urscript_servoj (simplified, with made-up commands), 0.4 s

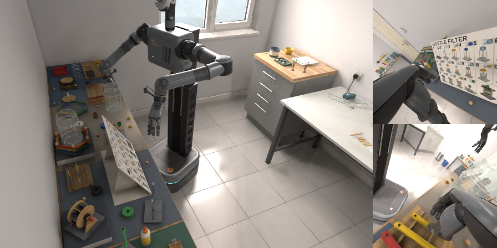R joints -38 56 5 117 91 -62 -82, 273 -368 42, 1 2 -100, 25 97 2, 18, tips 17 30 123, 25 65 125, 6 65 124, -13 40 67. L joints 50 91 -55 111 -122 67 -108, 544 340 271, -1 1 -100, -87 -50 0, 96, tips 17 13 122, 29 -106 123, 6 -107 125, -18 -107 121. Torso joints 770. Base. Camera 1332 1135 1143, -64 -47 -61, -63 78 6
right: servoj([-0.6693, 0.9794, 0.0903, 2.0477, 1.5925, -1.0835, -1.4349])
right: rq_move(206)
right: set_thumb([0.017, 0.030, 0.123])
right: set_index([0.025, 0.065, 0.125])
right: set_middle([0.006, 0.065, 0.124])
right: set_ring([-0.013, 0.040, 0.067])
left: servoj([0.8788, 1.5927, -0.9531, 1.9306, -2.1225, 1.1657, -1.8856])
left: rq_move(0)
left: set_thumb([0.017, 0.013, 0.122])
left: set_index([0.029, -0.106, 0.123])
left: set_middle([0.006, -0.107, 0.125])
left: set_ring([-0.018, -0.107, 0.121])
set_torso([0.770])
set_base([0.000, 0.000, 0.0000])

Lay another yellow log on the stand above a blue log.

right: servoj([-0.7002, 0.9882, 0.1063, 2.0635, 1.5710, -1.0738, -1.4131])
right: rq_move(204)
right: set_ring([-0.013, 0.040, 0.066])
set_base([0.000, 0.000, -0.0002])
